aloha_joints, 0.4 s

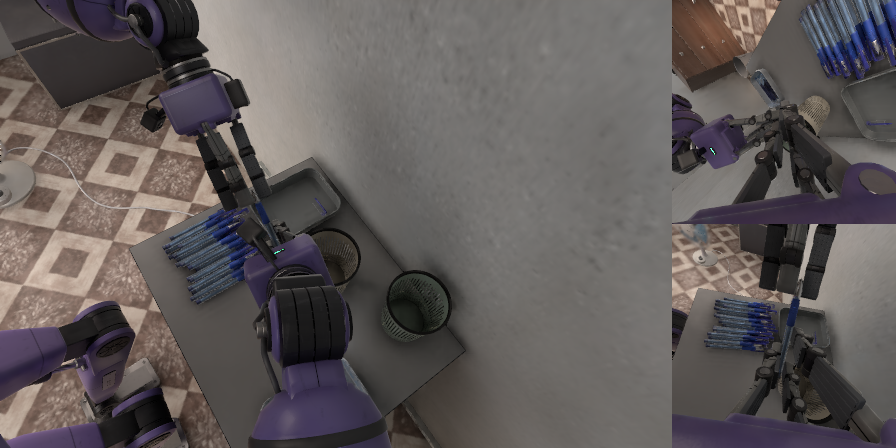R joints 51 72 -23 134 -103 56 -22, 482 -65 785, 22 64 -73, 98 -17 14, 9. L joints 73 77 -41 127 -76 50 -147, 476 19 833, -3 -75 -66, 37 61 -70, 4. Torso joints 280. Camera 372 -296 1347, 33 34 -88, 82 -57 8
[1.274, 1.340, -0.715, 2.213, -1.321, 0.881, -2.561, 0.03, 0.893, 1.262, -0.403, 2.343, -1.806, 0.973, -0.380, 0.07, 0.280]

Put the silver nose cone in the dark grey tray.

[1.339, 1.356, -0.776, 2.221, -1.310, 0.853, -1.847, 0.03, 0.891, 1.262, -0.404, 2.342, -1.806, 0.971, -0.383, 0.00, 0.281]
